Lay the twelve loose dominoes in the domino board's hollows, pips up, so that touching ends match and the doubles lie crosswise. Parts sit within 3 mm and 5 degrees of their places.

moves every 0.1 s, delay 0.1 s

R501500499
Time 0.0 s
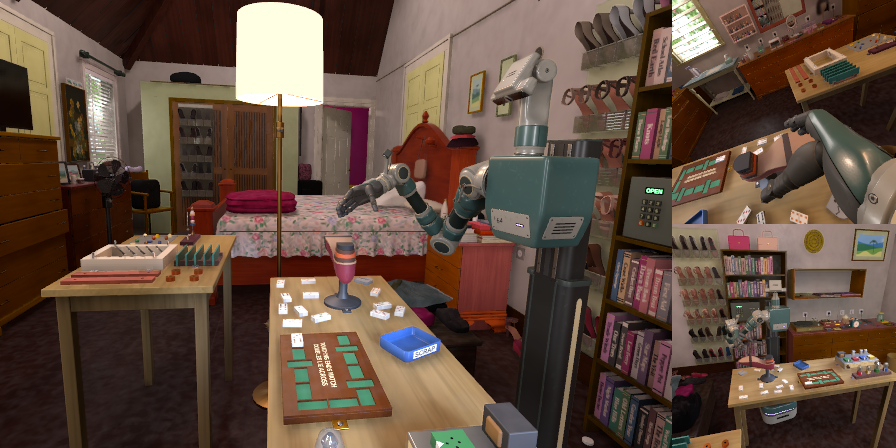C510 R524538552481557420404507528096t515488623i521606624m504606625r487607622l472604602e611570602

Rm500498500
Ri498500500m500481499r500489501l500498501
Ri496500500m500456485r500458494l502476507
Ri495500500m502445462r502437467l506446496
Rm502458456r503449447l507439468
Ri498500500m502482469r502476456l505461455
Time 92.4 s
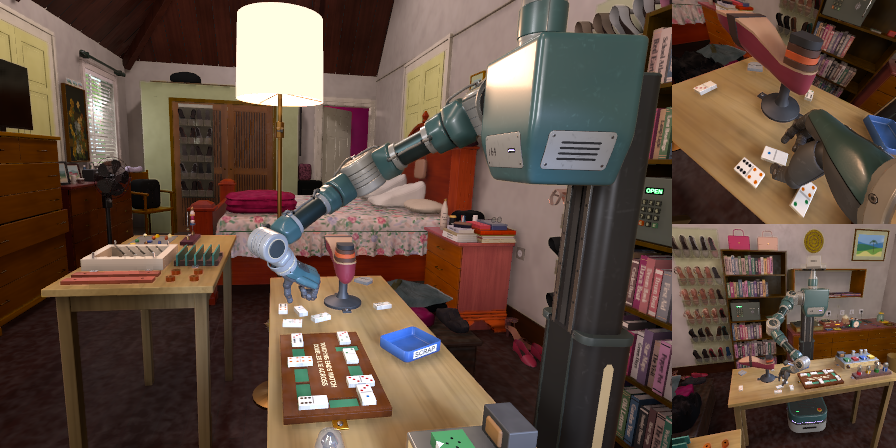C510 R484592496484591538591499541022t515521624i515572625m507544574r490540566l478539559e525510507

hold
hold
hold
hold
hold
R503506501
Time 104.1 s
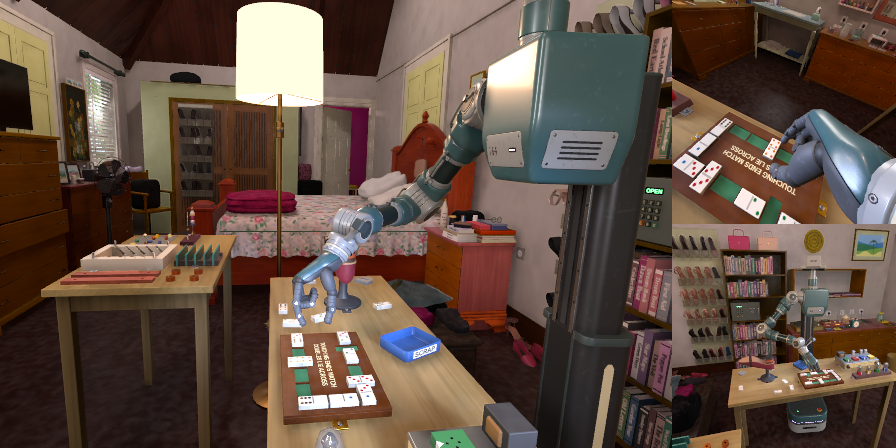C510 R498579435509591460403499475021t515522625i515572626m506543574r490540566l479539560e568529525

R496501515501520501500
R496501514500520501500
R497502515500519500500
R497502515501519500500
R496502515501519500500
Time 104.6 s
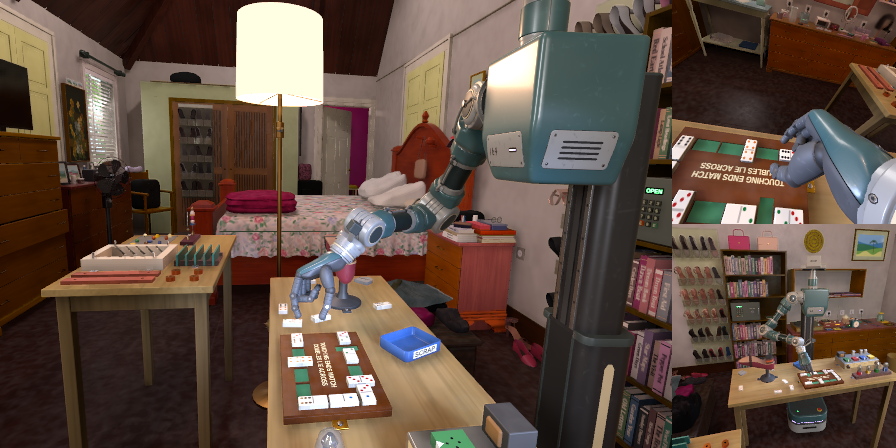C510 R494579443494591459401499511021t515522625i515572626m506543574r490540566l479539560e579535522

R496502514501519500500
R497503515501519500500
R497503515500519500500e510510487
R497504514500519500500e508509486
R496504514501519500500e507510483
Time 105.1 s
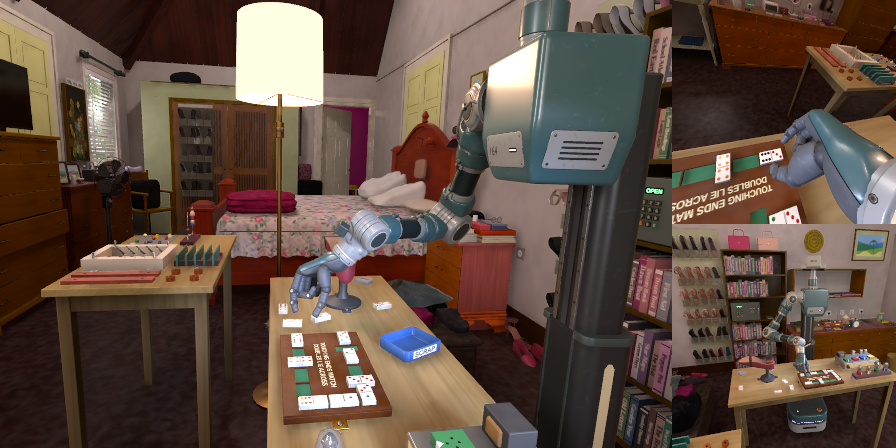C510 R491581452481591463411499546021t515522625i515572626m506543574r490540566l479539560e586541515

R496504514501519500500e506511482
R496505514501519501500e504511482
R496505514501519501500
R496504514501519500500
R496504514500520500500
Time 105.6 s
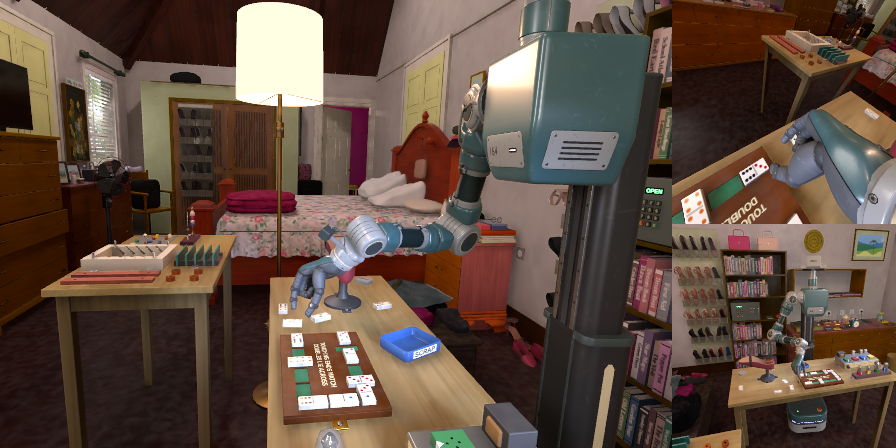C510 R488583461469591473432499574021t515522625i515572626m506543574r490540566l479539560e588547505

R496505514500520500500
R496506514501519500500
R495507514501519500500e493506482
R495508514501519500500e491505483
R496509513500518500500
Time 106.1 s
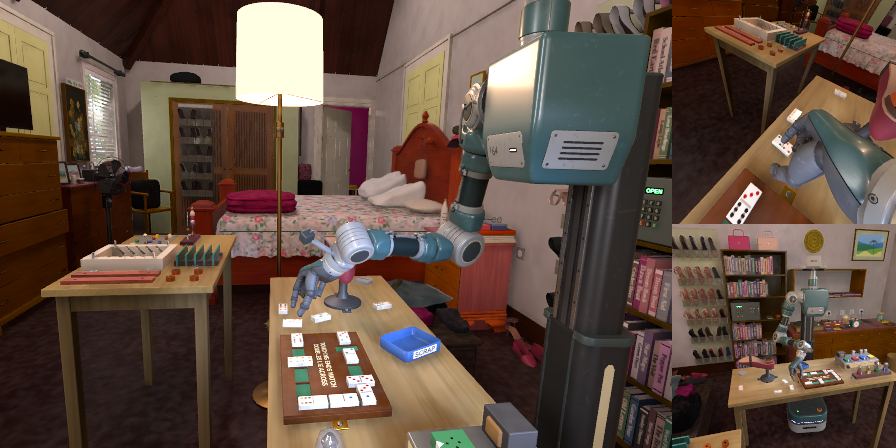C510 R485587470461591486463499593021t515522625i515572626m506543574r490540566l479539560e587551494

R497509511500516500500
R497508510501514500500
R498507508501512500500
R498505506500509500500
R499503504500507500500
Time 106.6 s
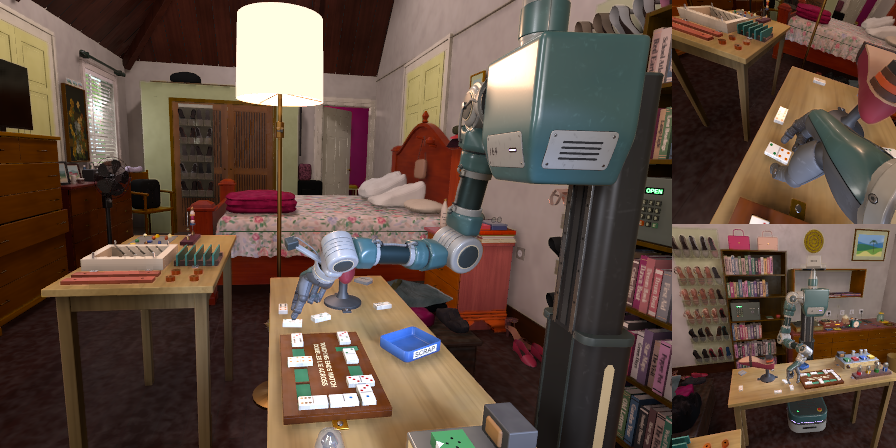C510 R482591476459591496489499599021t515522625i515572626m506543574r490540566l479539560e583553485

R499502502500505500500
R500501501
hold
hold
hold
hold
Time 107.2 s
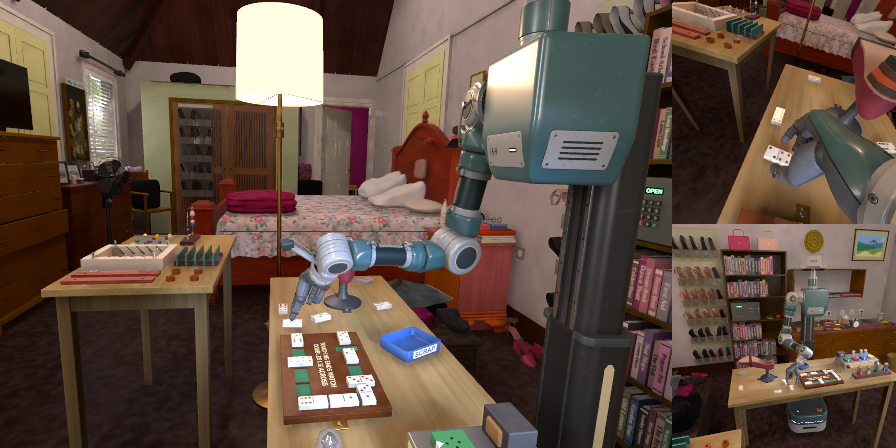C510 R482592477459591498494499600021t515522625i515572626m506543574r490540566l479539560e581554483

hold
R501504502501500501500
R500508504501501502500
R500512503
R501513501t500502500i500498500
R501510500t500501500
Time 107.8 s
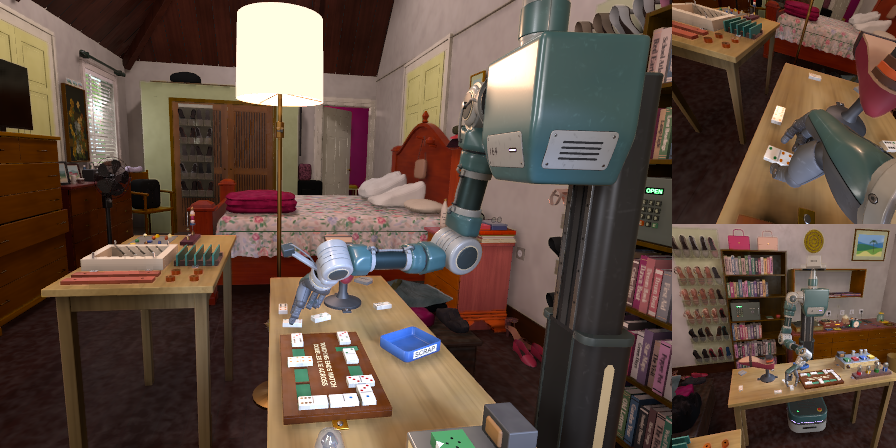C510 R481596479458591499495498600021t515522625i515572626m506543574r490540566l479539560e582554483

R501505499t500503500i500497500
R501501499t500506500i500494500
hold
R501500499501500499500t500505500i500494500
Rt500505500i500494500
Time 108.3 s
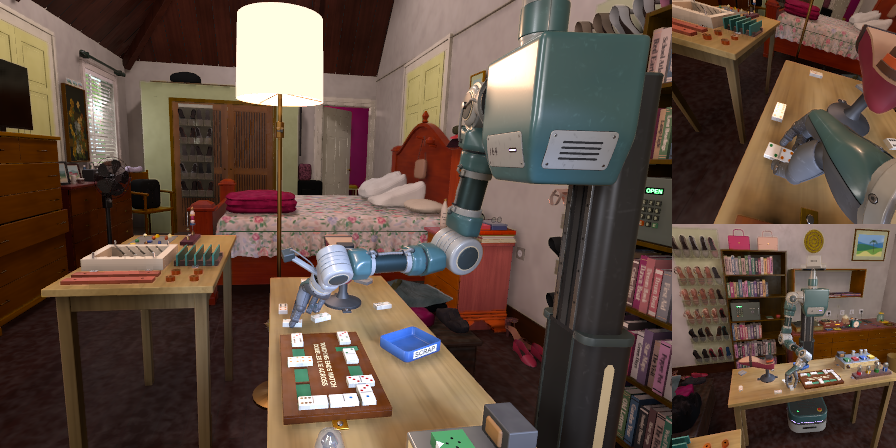C510 R481598479458591499495498600012t515528625i516566626m506543574r490540566l479539560e582554483

Rt500501500i500498500
Rt500505498i500494498m500500499r500500499l500500499
Rt500507497i501492497m500500497r500500497l500500497
hold
R501498499t500509498i501492498m500500497r500500497l501500497
R501495499m500500497r500500497l501501497e499499505
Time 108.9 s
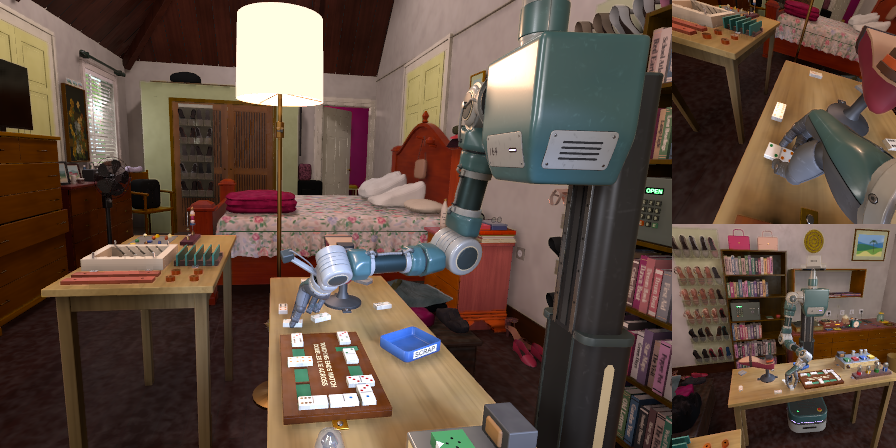C510 R481599479459591500495498600010t515529624i515563625m506544572r490540564l479539558e581554482

R501491499m500500497
R501486499500499500500m500500497r500500497l500500498
R501482496500497500500t501508498m500500497l500500498
R502481491500493500500
R503482485500488500500m500500497r500501498l500501499
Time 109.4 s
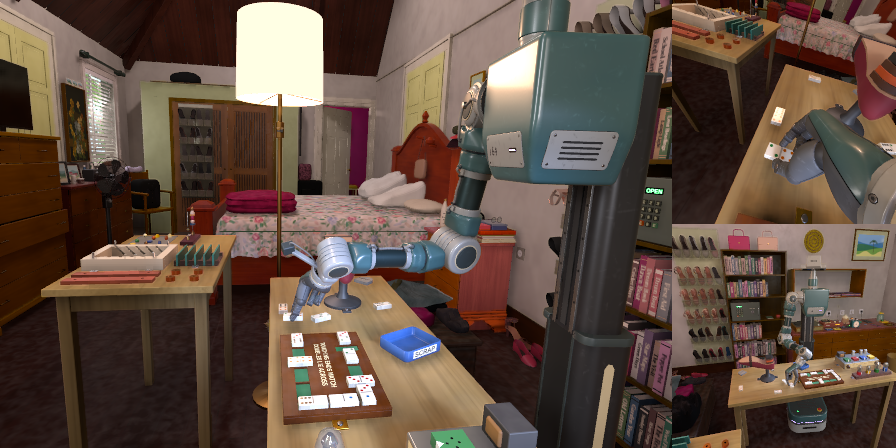C510 R482593478459591499493498600010t515529624i515564625m507544568r490540560l479540554e581553484

R504484480500485500500
R504485478500482500500
R504487476500481500500e505496516
R504489476500481500500m500501499r500502499l500501499e504495517
R504491476499481500500e503495516
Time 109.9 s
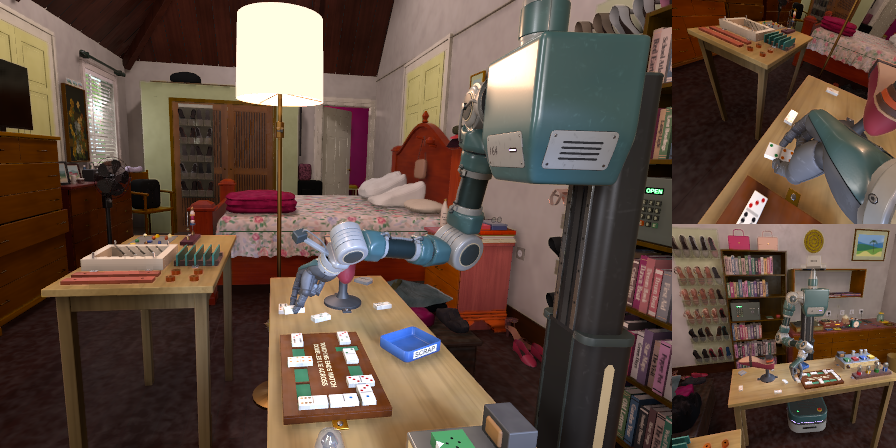C510 R483585468461591488466497594010t515529624i515564625m507544565r490541558l478541553e584552490

R504492476499481500500
R505493477500481500500
R505494476500481500500
R504495476500481500500
R503497476500481500500
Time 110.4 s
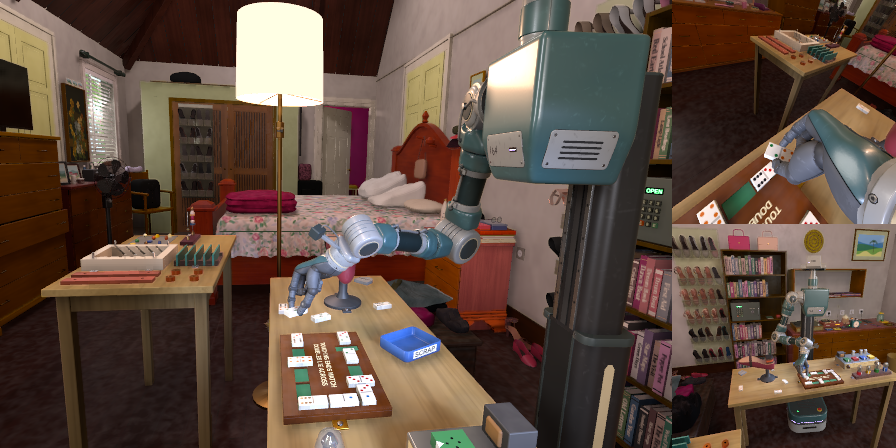C510 R486581455467591475435498576010t515529624i515564625m507545564r490543557l478542552e585550497

R503498476500481500500e494493516
R504499475499481500500e492493516
R504500476499481500500
R504502476500481500500
R503503476500481500500
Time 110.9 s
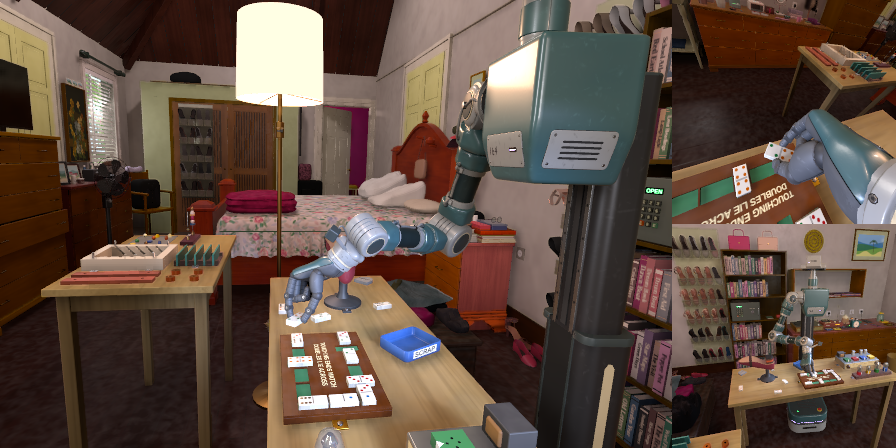C510 R488580442478591466413498549010t515529624i515564625m507545564r490543557l478542552e582547503

R503504476500481500500
R504506476500481500500
R504507475499481500500
R504509476499482500500
R503510478500483501500e483493506
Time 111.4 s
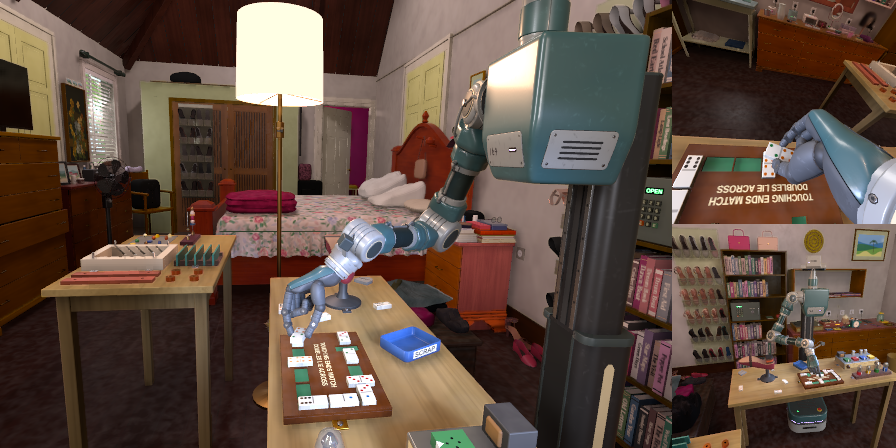C510 R490584429491591461401497516010t515529624i515564625m507545564r490543557l478542552e575545506

R503512481500485501500e484494504
R502512484500487500500
R503511486500490500500
R502509489500492500500
R502506492499495500500
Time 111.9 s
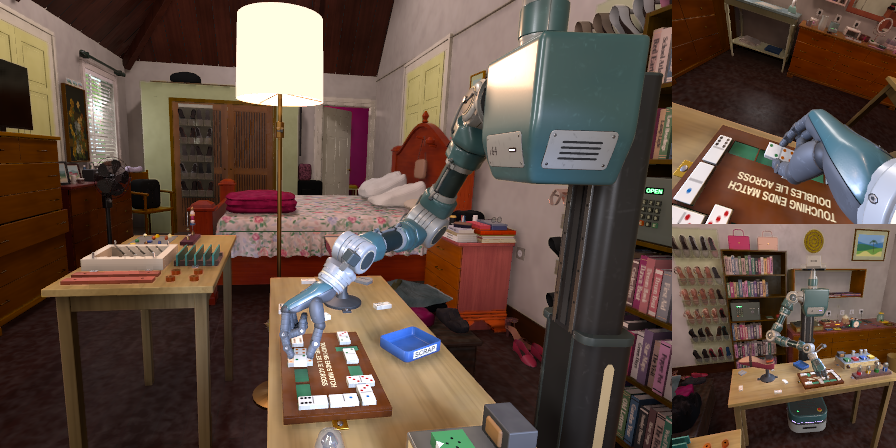C510 R492590419501592460401497489010t515529624i515564625m507545564r490543557l478542552e568543507

R501503495499497500500
R501501497
R501500499
hold
hold
hold
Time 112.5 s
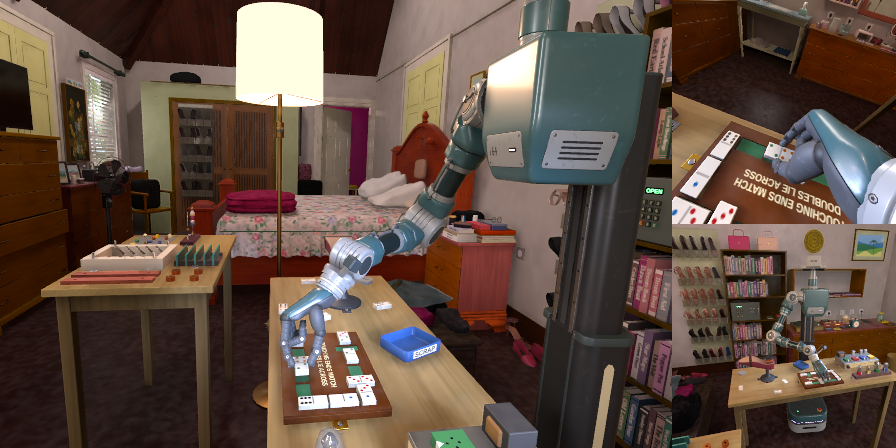C510 R492592417504591459401497484010t515529624i515564625m507545564r490543557l478542552e566542507

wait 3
R501502499501500499500
R501504499501501499500
R501505499
R502506499
R501504499
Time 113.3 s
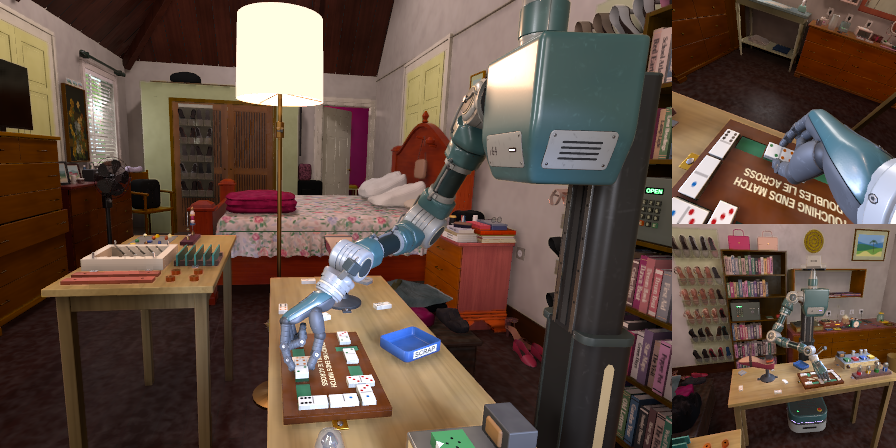C510 R492594417504592460401498485010t515529624i515564625m507545564r490543557l478542552e566543506

R501503499
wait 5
Rt501504499i501496499
Rt500499500i500499500
Ri500501500
Rt500499500i500502500
Rt500498500i500503500
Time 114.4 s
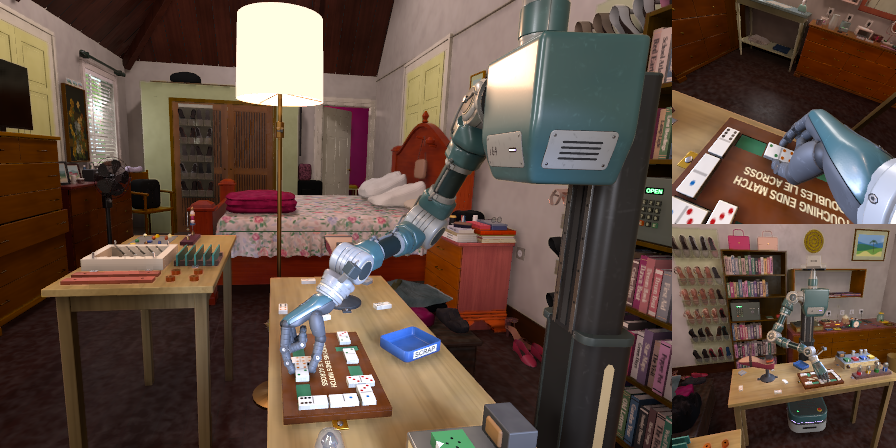C510 R492595417504592460401498485012t515527624i515564626m507545564r490543557l478542552e567543505

Rt500497500i500503500
Ri500503500m500500502r500499502l500499501
Rm500499505r500500503
R501498499m500499507r500500504l501498503
R501495499m500499507r500500504l501498504
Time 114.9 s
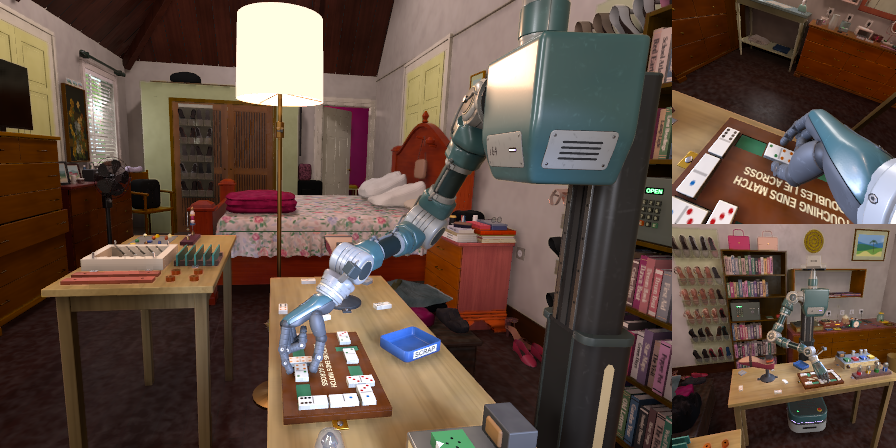C510 R492595417504592460401498485017t515525624i515569626m507544566r490542559l478541553e567543505

R501490500m500499504l501498503
R501485501500501500500m500500502l501499503
R504483506500503500500t501497500i500503500m499500502r500500502l500500502
R510483516500506500500l500500502
R517484527500510500500t500497500
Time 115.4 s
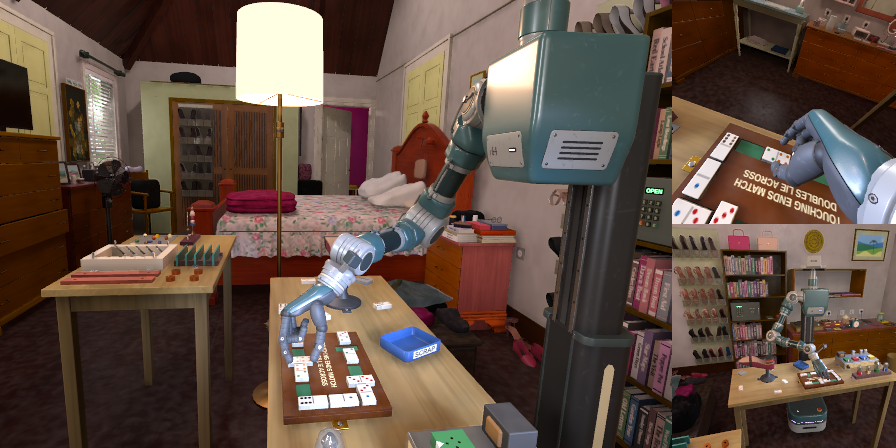C510 R493589418503591460401498487018t515524624i515570626m507543573r490542563l479538557e567542507

R522485536500515500500r500499501l500500501
R524488541500517500500l500501501e537491524
R525491544501518500500e539487524
R525494545501518500500r500499501e540486522
R526496545501519500500e541484520
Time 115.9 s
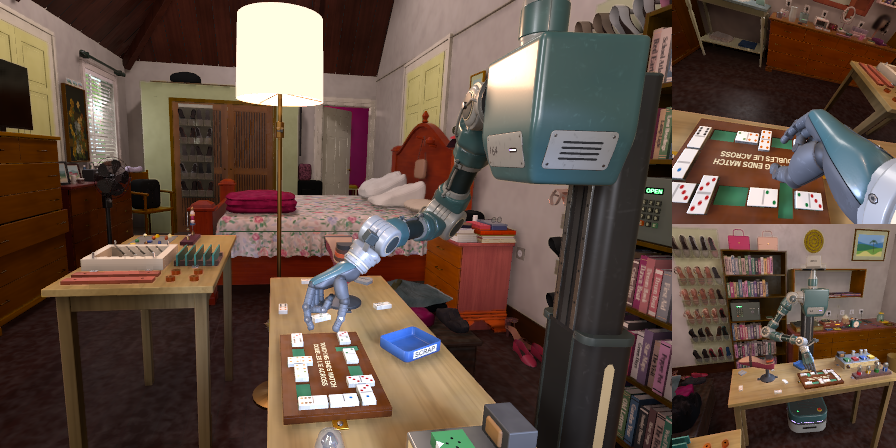C510 R503582438493591460401498514021t515521624i515572626m506543574r490541565l479539559e585538519

R526498545500519500500
R526499544500519500500
R526501544501518500500
R526503544501518500500
R526505545501519500500e533475510
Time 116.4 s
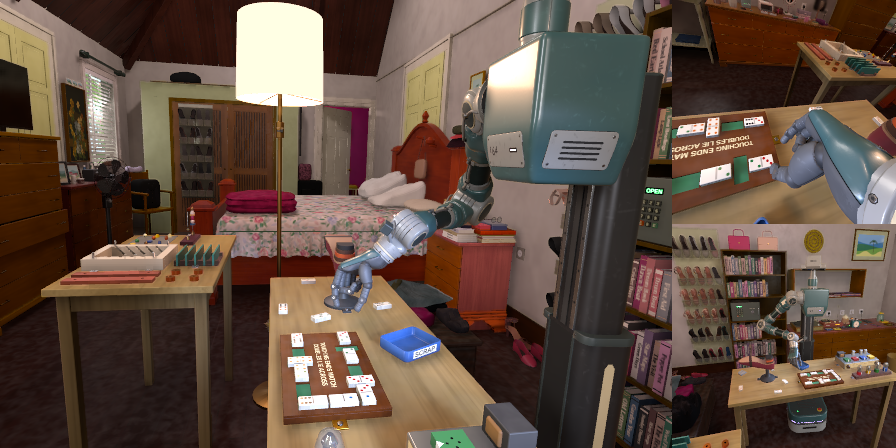C510 R516581463480591464411498546022t515521624i515572626m506543574r490540566l479539559e606528528

R526506544501519500500
R526507544501519500500
R526508544500519499500
R526508543500518499500e527480500
R524509540501517500500e524483498
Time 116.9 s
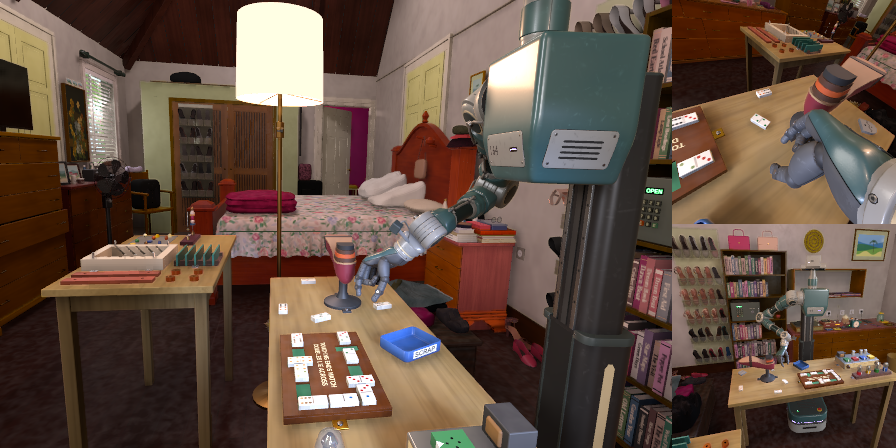C510 R529584488469591473433499574022t515521624i515572626m506543574r490540566l479539559e624516531

R522510535501516500500e521488495
R519511530501514500500e518492493
R515511525501511500500
R511509519501508500500
R509508513500506499500
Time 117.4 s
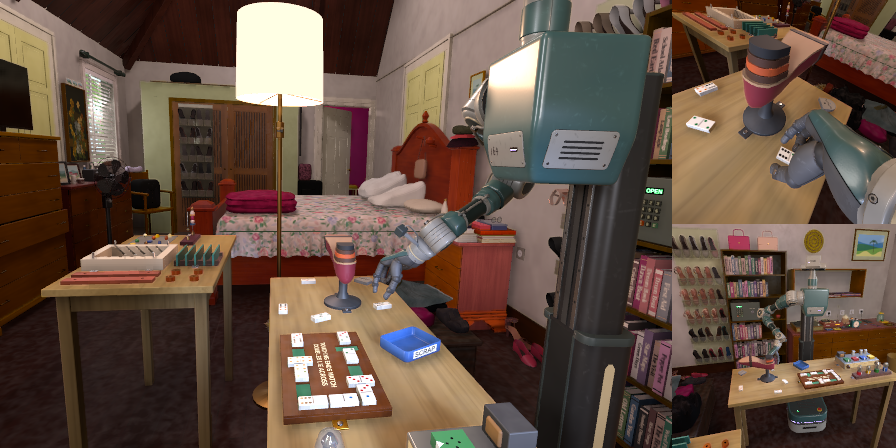C510 R540589507463591483455499589022t515521624i515572626m506543574r490540566l479539559e635510528

R506505508500504500500
R503503505500503500500
hold
hold
hold
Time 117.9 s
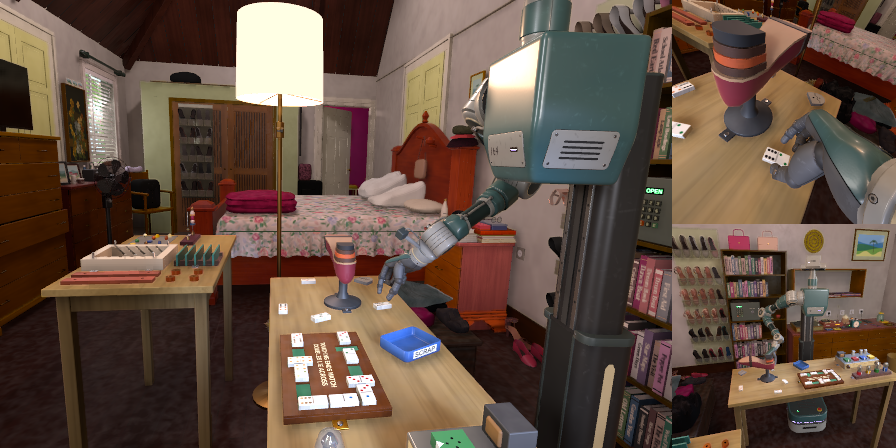C510 R543592512463591485461499592022t515521624i515572626m506543574r490540566l479539559e637510526

hold
hold
hold
hold
R498500499
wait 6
R499506499
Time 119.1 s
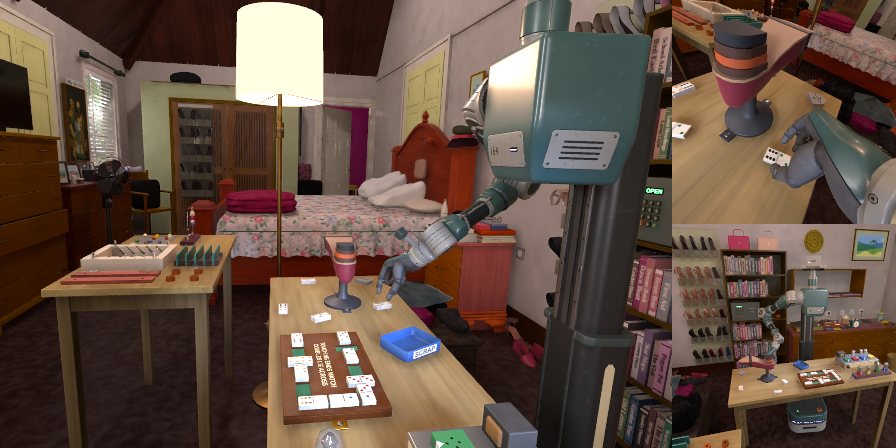C510 R542592512463592485461499592022t515521624i515572626m506543574r490540566l479539559e637510526

R499512500501500500500
R499515500e497509496
R500514500i500499500e497507497
R500510500t500505499i500494499m500500499r500500499l500500499e498505498
R500506499t500502500i500497500m500501500r500500501l501500500e499503499
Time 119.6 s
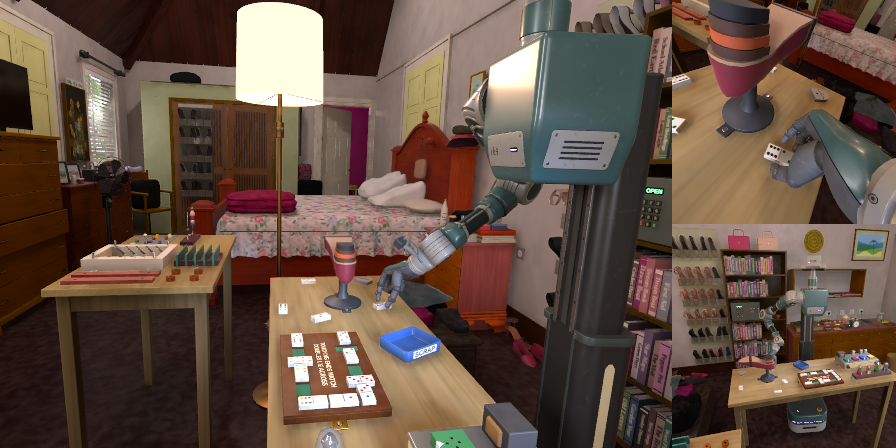C510 R542598512462592486461498592021t515521624i516572626m506543574r490540566l479539559e636514524

Rt500504500i499495500
Rt500503500i499496500m500500501r500500501l500500501
Rt500504500i500494500
Rt500503500i501494500
Rt500503500i501494500
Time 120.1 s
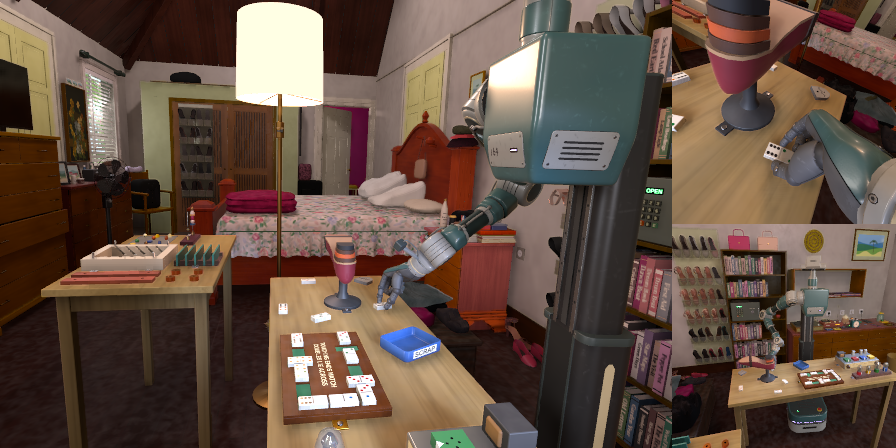C510 R542599512463592486461498592012t515527624i515565626m506543574r490540566l479539560e636515524

Rt500501500i500497499
Rt500505499i500494498m500500498r500500498l500500498
Rt501507498i501493497m500500497r500500497l501500497
Rt501509498i501493498m500500497
R499496499m500500497r500500497l501501497
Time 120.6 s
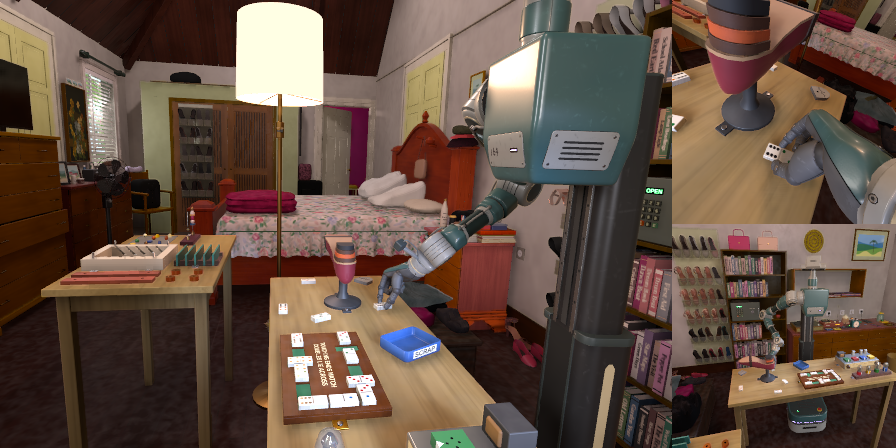C510 R542599512463592486461498592011t515527624i516562625m506543572r490540564l479539558e636515524

R499492499m500500497r500500497
R499487498m500500497l500500498
R498484495500499500500m500500497r500500497l500500498
R493482486500495500500e494492510
R487482475501491500500m500500497r499501498l500501498e488497511
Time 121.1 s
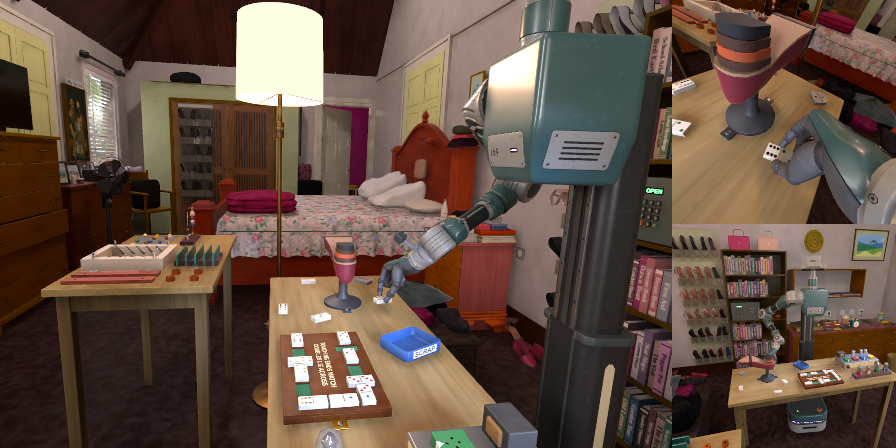C510 R541593510463592485460498592010t515528624i516562625m506544568r491540560l479540554e637512525

R481483465501488499500
R477485458500485499500
R476488455500484500500m500501498r500501499
R477492454500483500500e475518502
R477494452500483500500e472519501
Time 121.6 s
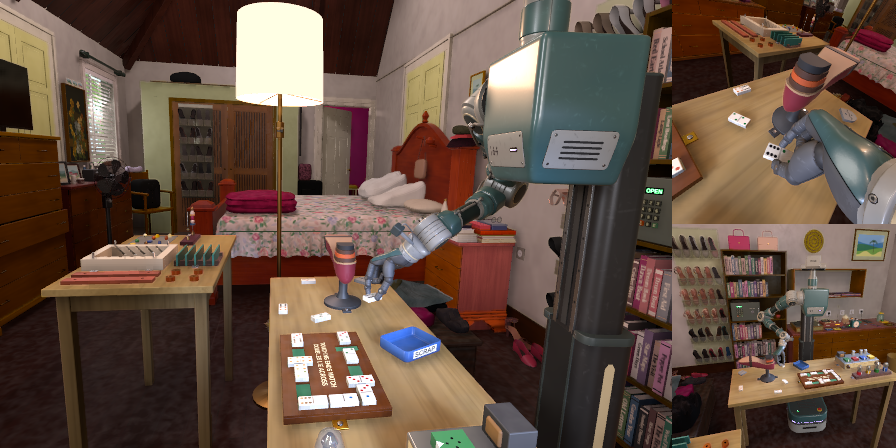C510 R531585490468592478438497579011t515528624i516562625m506544565r490541558l478541553e628516528

R476494452499483500500
R477494452499483500500
R478495452500483500500
R478496452500483500500
R478497451499483500500e465521489
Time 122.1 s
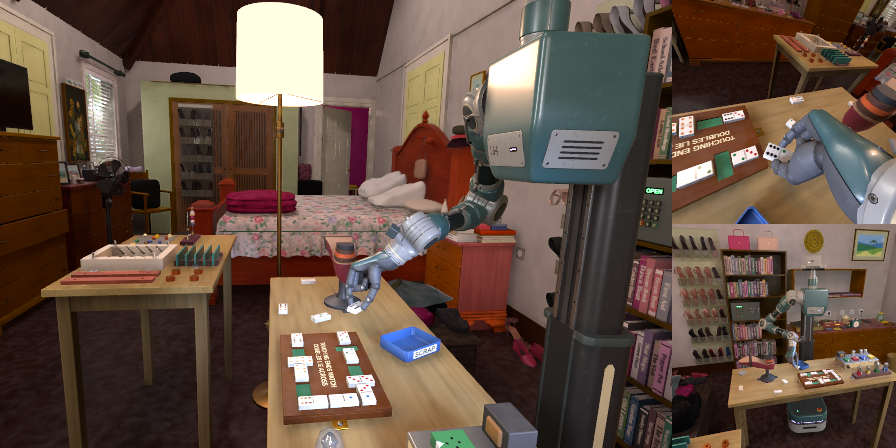C510 R519582464476592469417497556011t515528624i516562625m506545564r490542558l479541553e613529524

R478498451499482500500
R478499452500482500500
R479501451500483500500
R479503451500483500500
R479504451500483500500e460512480
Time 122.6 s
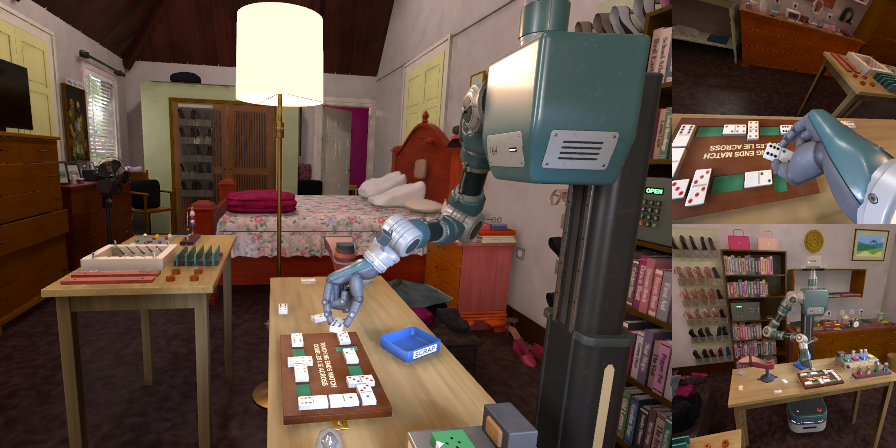C510 R508582438487592464404497526011t515528624i516562625m506545564r490542558l479541553e594541515

R479506452499484500500
R480509456499485500500
R482511459500486500500
R486512465500488500500
R489512471499490500500
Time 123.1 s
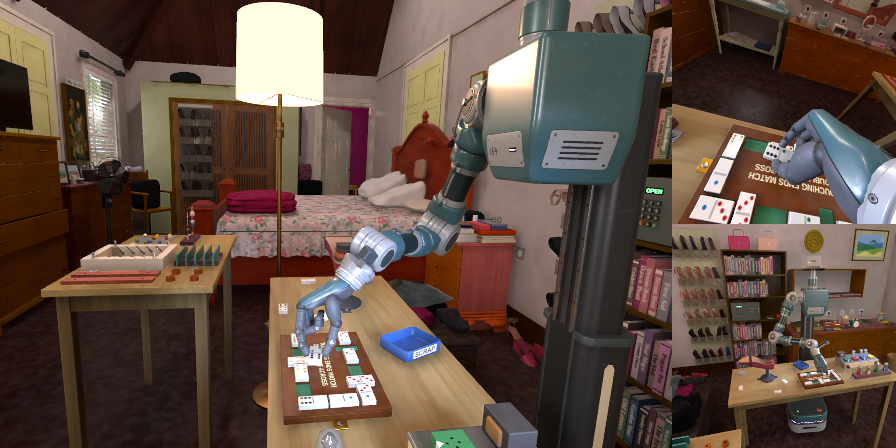C510 R498586414498592462400497498011t515528624i516562625m506545564r490542558l479541553e575547502

R491511478499492500500
R493509483500494500500
R496507488500496500500
R498504493
hold
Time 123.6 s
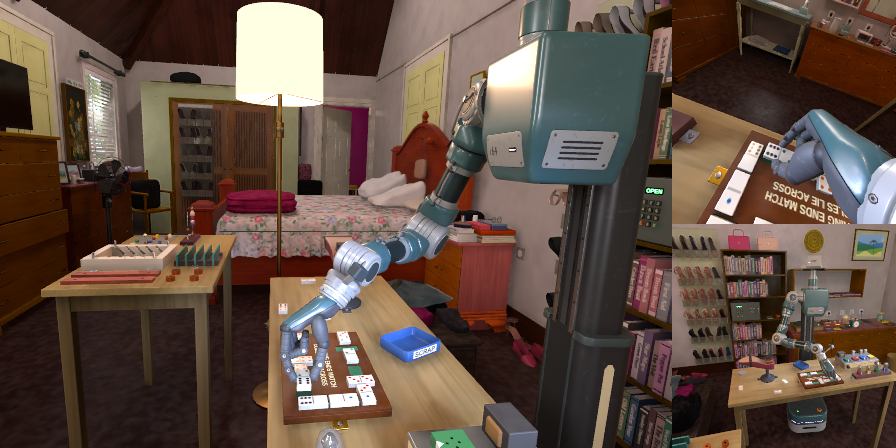C510 R494592405503592462401497486011t515528624i516562625m506545564r490542558l479541553e566547495

hold
hold
hold
R501500499
R502500499
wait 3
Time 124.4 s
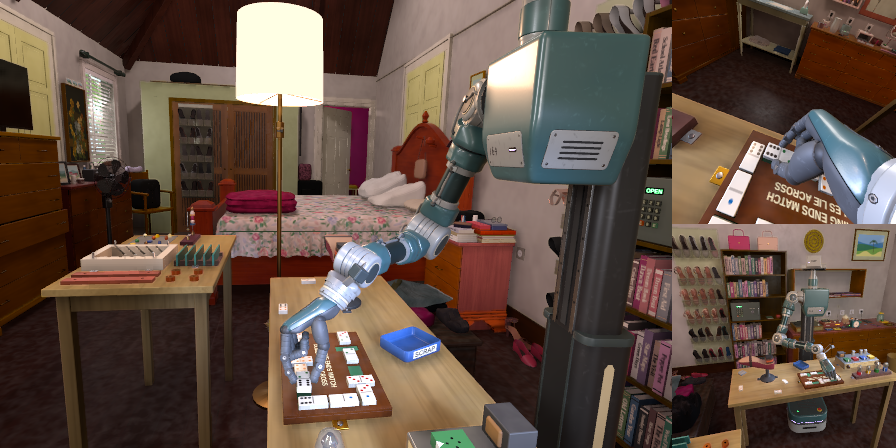C510 R494592404503592462401497486011t515528624i516562625m506545564r490542558l479541553e566547495

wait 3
R501500499501499497500e491496503
R500501499501498495500
R500503499
R501504499
R502504499
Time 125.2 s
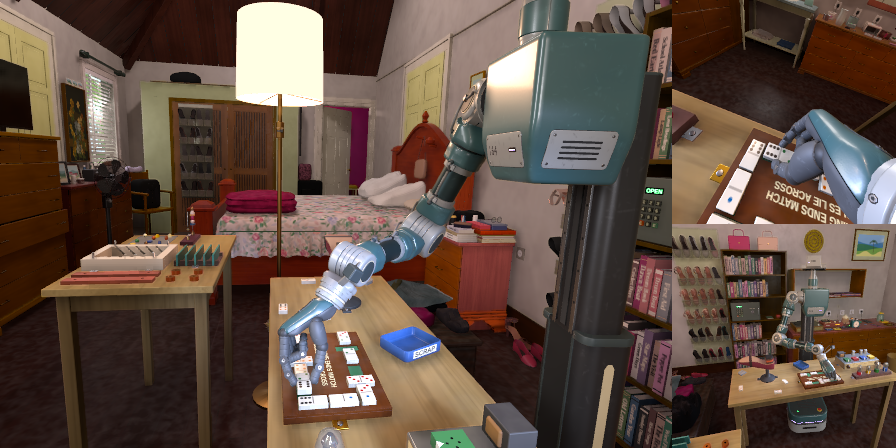C510 R494593404508592463401502484011t515528624i516562625m506545564r490542558l479541553e563546495

R501503499
R501503499
R500502499
hold
R501500499
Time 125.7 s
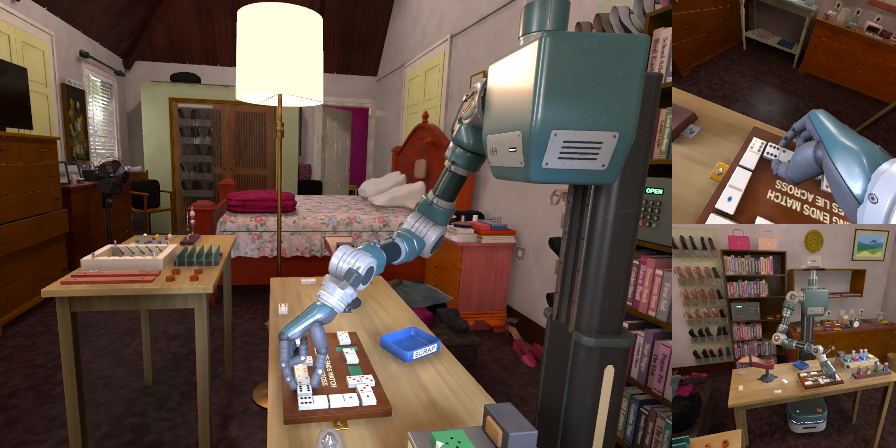C510 R494595404508592462401502484011t515528624i516562625m506545564r490542558l479541553e563546495

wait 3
Rt500504499i500497499
Rt500499500i500499500
Ri500501500
Rt500498500i500502500
Rt500498500i500502500
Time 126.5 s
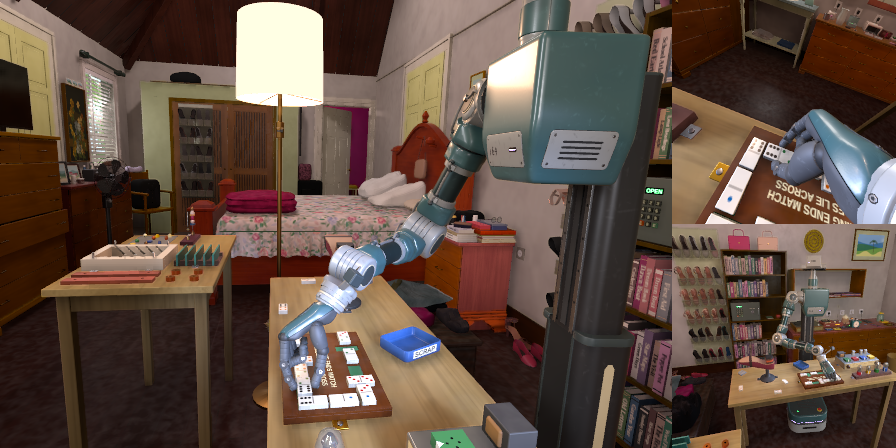C510 R494595404508592462401502484013t515526624i515563626m506545564r490542558l479541553e563546495

Rt500497500i500503500
Rt500498500i500504500m500500502r500500502l500500502
Rt500499500i500504500m500501504r500498503l500500503
R501496499m500499507r500497504l500499503
R501491500t500501500m500500504r500498503l500500503
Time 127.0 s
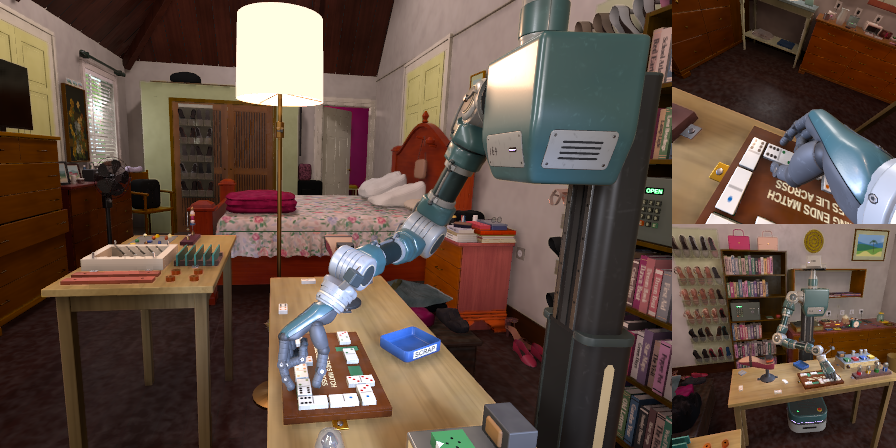C510 R494595404508592462401502484018t515524624i515569626m506545567r490540561l478541555e563546495

R500486501r500500502l500500502
R499483504501500501500t500498500i499503500m500500502r500500502l500500502
R498483514503500504500t500497500m500500502r500500502
R496484526506500507500i500502500m500500502r500500502
R495486537508500510500m500500502l500499501
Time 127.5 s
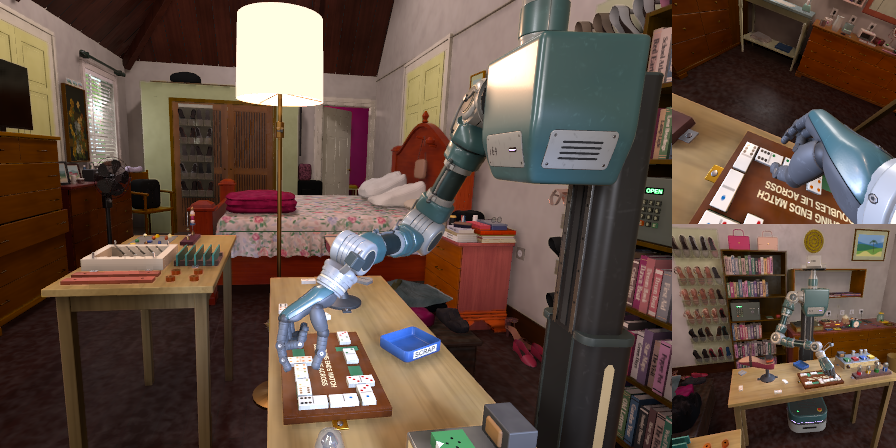C510 R493587409504594465401498484021t515522624i515572626m506544572r490539564l478540558e563545498

R494487544510501512500r500501502l501499502e509488531
R493489548511502512500r500501501l501499501e510486532
R492491549511502511500m500499501
R491494549512502509500
R491496549512502508500
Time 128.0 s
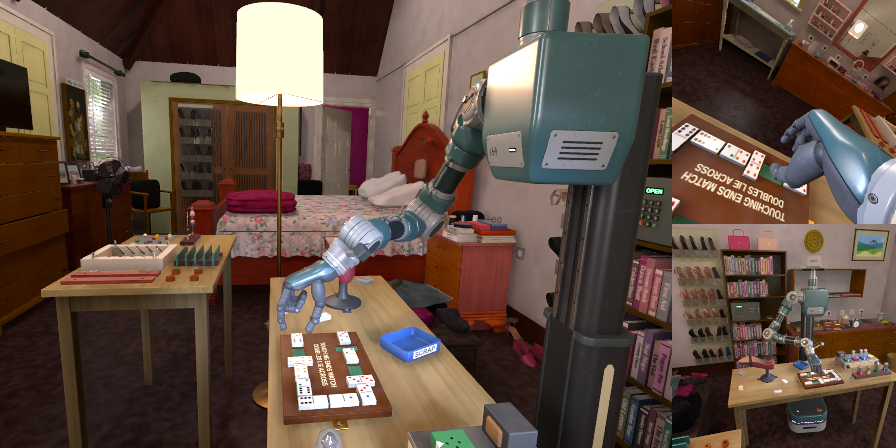C510 R488581434484597483403481485022t515521624i515572626m506544574r490540566l479539559e568539513

R490498549512503506500
R491501549513503503500e503482522
R491503549513503501500e499481520
R490505549513503499500e498483517
R489507549513503497500e496485514
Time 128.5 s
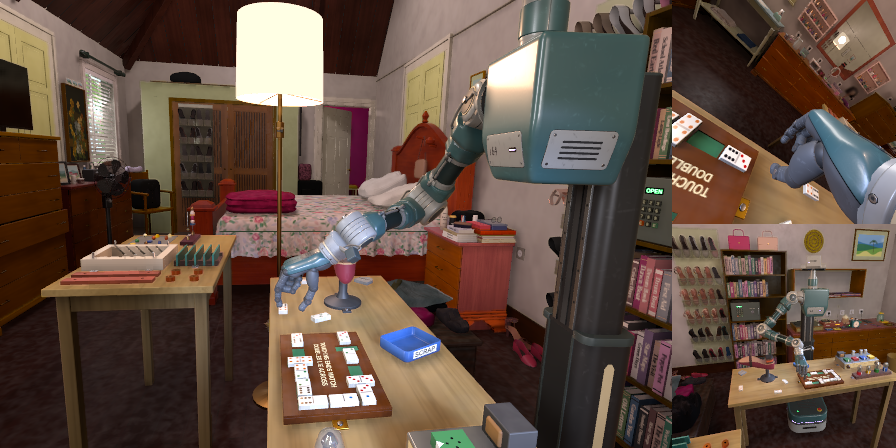C510 R482582462477597507404478485021t515521624i515572626m506543574r490540566l479539559e571530525

R489509548514503496500e494485511
R490510545514503495500
R491511541512502494500
R492511536510501493500
R493510530509501494500
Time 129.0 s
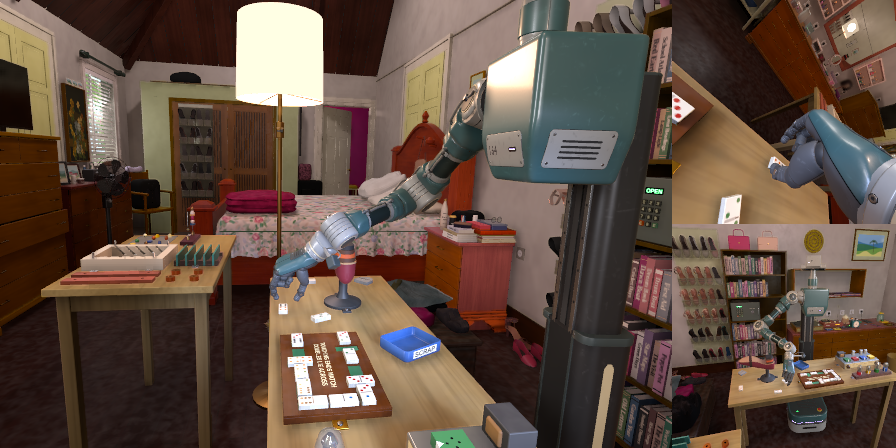C510 R476588488486594530402490485021t515521624i515572626m506543574r490540566l479539559e568523531

R495509523508501496500
R497508517506500497500
R498505512504500498500
R499503507502500499500
R500501502501500499500
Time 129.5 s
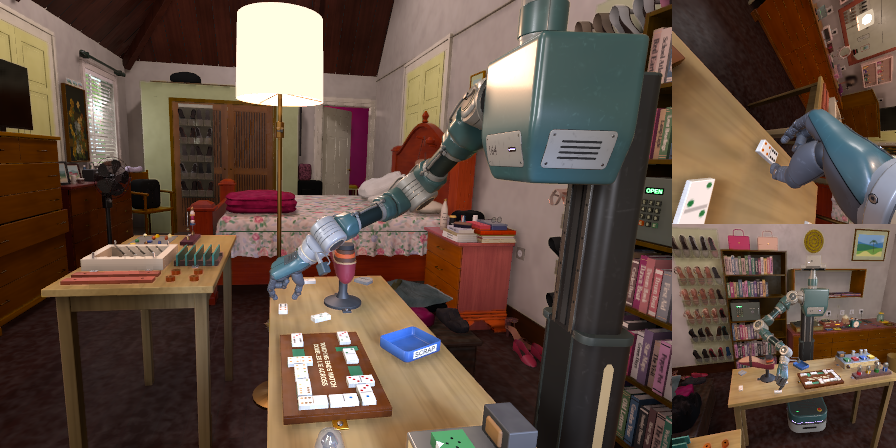C510 R474592499493591541401499486021t515521624i515572626m506543574r490540566l479539559e565522531

hold
hold
hold
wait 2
R499505499
R498512500500500501500
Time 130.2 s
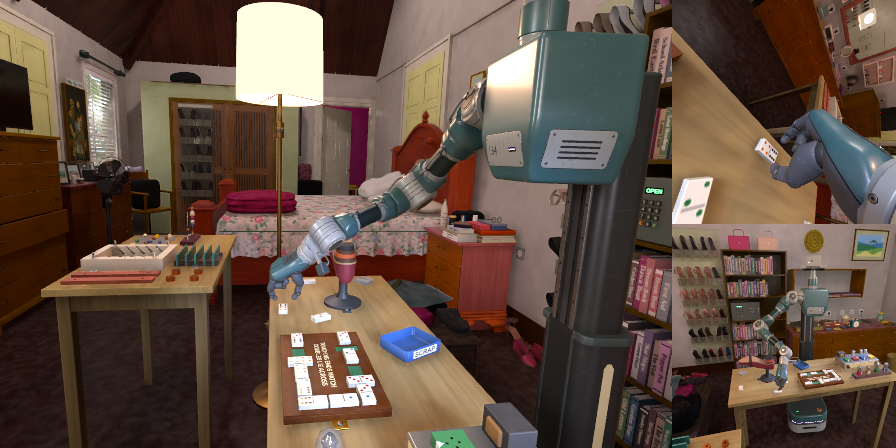C510 R473592499493591541401499486021t515521624i515572626m506543574r490540566l479539559e565522531

R498515500
R500514500i500499500
R501509499t500505499i500495499m500500499r500500499
R501504499t500502500i500497500m500500501r500501500
R501501499t500504500i500495500m500500501r500500501
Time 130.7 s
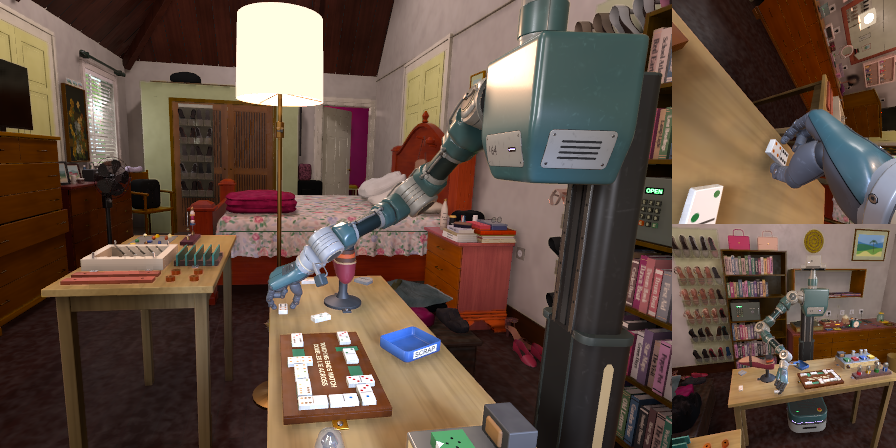C510 R473599499493591541401499486018t515523624i515570625m506543573r490540566l479539559e565525528

Ri500496500r500500501
Rt500503500i500495500
Rt500503500i500495500
Rt500504500i500495500
Ri500495500
